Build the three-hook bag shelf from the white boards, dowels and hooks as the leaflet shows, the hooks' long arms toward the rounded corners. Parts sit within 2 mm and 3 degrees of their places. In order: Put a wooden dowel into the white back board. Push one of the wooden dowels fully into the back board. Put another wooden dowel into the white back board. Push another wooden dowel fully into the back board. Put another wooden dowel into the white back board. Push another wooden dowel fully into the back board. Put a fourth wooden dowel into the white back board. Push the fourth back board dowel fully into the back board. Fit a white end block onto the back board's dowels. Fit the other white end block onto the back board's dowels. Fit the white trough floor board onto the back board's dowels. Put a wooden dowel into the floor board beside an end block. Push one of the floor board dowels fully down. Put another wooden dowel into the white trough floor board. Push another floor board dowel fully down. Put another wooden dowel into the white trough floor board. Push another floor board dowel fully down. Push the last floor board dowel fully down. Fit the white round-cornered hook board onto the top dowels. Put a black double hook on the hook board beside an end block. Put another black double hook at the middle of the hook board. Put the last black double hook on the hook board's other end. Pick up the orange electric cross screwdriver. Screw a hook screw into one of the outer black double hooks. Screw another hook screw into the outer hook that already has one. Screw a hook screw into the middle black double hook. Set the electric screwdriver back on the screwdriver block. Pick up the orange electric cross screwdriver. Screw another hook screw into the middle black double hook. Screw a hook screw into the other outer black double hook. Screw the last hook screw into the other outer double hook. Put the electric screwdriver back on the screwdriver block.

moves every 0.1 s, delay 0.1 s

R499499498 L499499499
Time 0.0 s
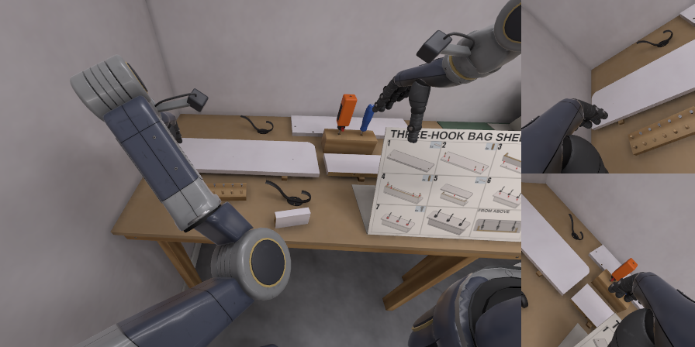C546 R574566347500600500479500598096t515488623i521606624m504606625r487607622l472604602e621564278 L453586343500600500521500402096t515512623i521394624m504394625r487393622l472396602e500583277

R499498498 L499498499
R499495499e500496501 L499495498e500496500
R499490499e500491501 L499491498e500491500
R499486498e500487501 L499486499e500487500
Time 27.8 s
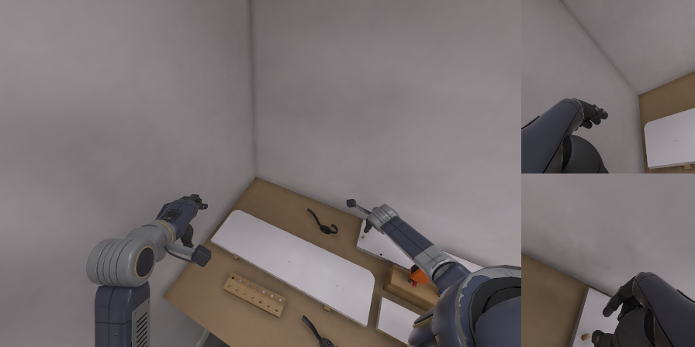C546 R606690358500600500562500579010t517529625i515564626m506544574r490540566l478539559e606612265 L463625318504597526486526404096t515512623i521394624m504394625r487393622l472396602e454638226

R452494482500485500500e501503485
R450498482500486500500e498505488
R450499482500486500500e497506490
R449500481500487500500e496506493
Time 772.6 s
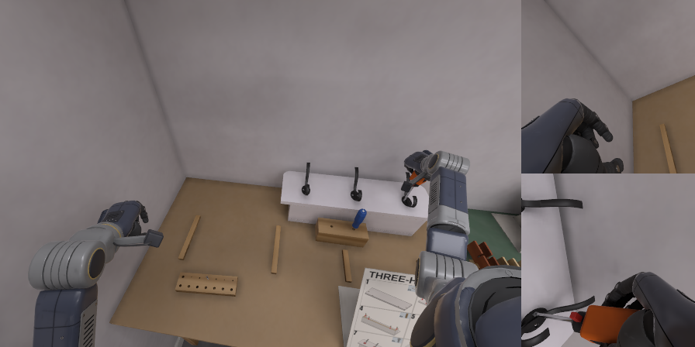C546 R646644385561578516472503596035t503519623i521568624m504571624r487567622l473567609e594615284 L430625318495597526520526406013t515473624i515433626m506457574r490459566l478461560e433636224

hold
hold
R502519494
hold
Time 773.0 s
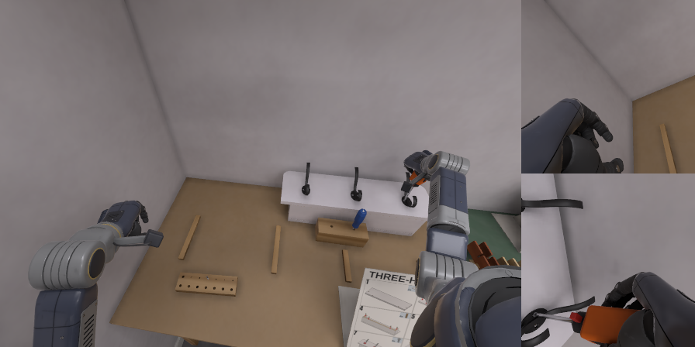C546 R646644385561578516471503596035t502519623i521568624m505571624r487567622l473567609e594615284 L430625318495597526520526406013t515473624i515433626m506457574r490459566l478461560e433636224

hold
hold
hold
hold
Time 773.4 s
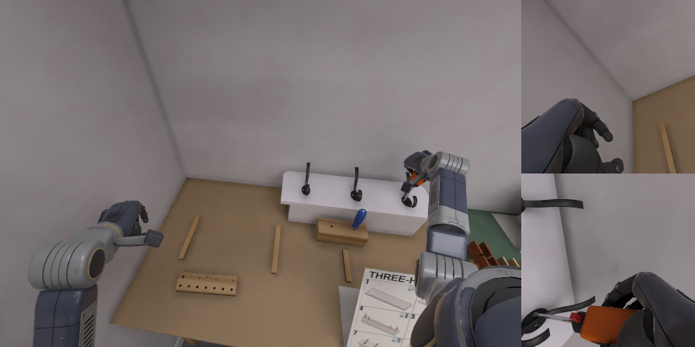C546 R646644385561578516471502596035t502519623i521568624m505571624r487567622l473567609e594615284 L430625318495597526520526406013t515473624i515433626m506457574r490459566l478461560e433636224

hold
hold
hold
hold
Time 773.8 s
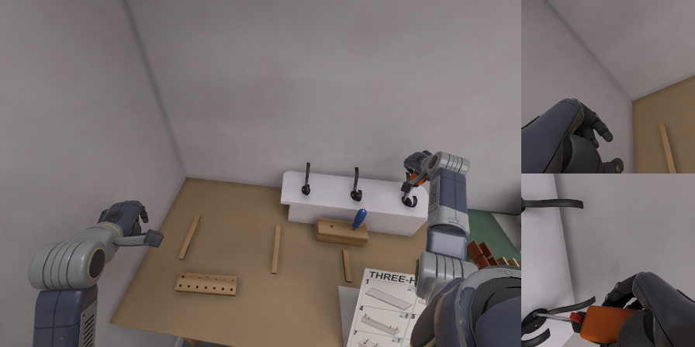C546 R646645385561578516471502596035t502519623i521568624m505571624r487567622l473567609e594615284 L430625318495597526520526406013t515473624i515433626m506457574r490459566l478461560e433636224

hold
R502518495
hold
hold
